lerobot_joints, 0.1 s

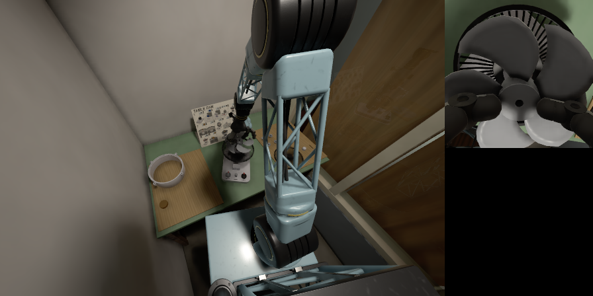R joints -11 23 -13 122 7 36 59, 595 -9 1017, 0 -2 -100, 41 -91 2, 36, tips 0 -30 159, 30 95 176, 0 29 160, -30 95 176. Torso joints 555. Base. Camera 15 191 1700, 61 -10 -78, -16 -99 0
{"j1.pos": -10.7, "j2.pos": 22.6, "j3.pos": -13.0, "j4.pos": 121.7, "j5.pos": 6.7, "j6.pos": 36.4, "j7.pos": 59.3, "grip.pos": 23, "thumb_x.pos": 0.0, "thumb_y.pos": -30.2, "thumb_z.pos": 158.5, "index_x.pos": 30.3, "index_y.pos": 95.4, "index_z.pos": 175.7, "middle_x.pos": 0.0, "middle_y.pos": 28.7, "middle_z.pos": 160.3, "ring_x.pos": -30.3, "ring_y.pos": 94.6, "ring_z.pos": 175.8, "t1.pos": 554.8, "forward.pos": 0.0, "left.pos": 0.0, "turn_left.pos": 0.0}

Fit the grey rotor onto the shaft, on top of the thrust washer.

{"j1.pos": -10.6, "j2.pos": 23.5, "j3.pos": -12.8, "j4.pos": 121.8, "j5.pos": 7.0, "j6.pos": 35.3, "j7.pos": 59.2, "grip.pos": 14, "thumb_x.pos": 0.0, "thumb_y.pos": -21.7, "thumb_z.pos": 154.4, "index_x.pos": 30.3, "index_y.pos": 95.0, "index_z.pos": 175.9, "middle_x.pos": 0.0, "middle_y.pos": 14.3, "middle_z.pos": 154.1, "ring_x.pos": -30.3, "ring_y.pos": 95.1, "ring_z.pos": 176.0, "t1.pos": 554.9, "forward.pos": 0.2, "left.pos": 0.0, "turn_left.pos": 0.0}
